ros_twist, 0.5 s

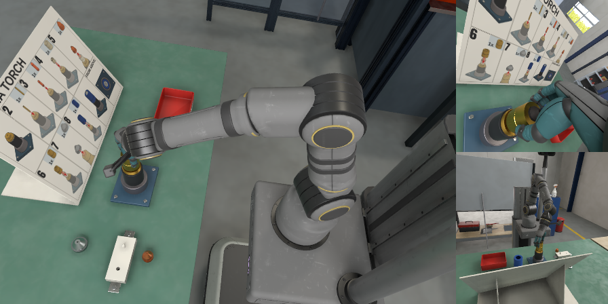R 490 -71 140, -1 1 -100, 61 -79 -1, 33, tips 13 16 104, 18 62 105, 3 61 105. Base. Camera 304 345 815, -5 -57 -82, -99 -9 12

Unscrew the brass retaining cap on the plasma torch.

twist: {linear: {x: -0.001, y: 0.001, z: -0.001}, angular: {x: 0.01, y: 0.00, z: 1.17}}
gripper: {position: 0.018}
thumb: {thumb_x: 0.000, thumb_y: 0.000, thumb_z: 0.000}
index: {index_x: 0.000, index_y: 0.000, index_z: 0.000}
middle: {middle_x: 0.000, middle_y: -0.002, middle_z: 0.000}
cmd_vel: {linear: {x: 0.000, y: 0.000}, angular: {z: 0.000}}
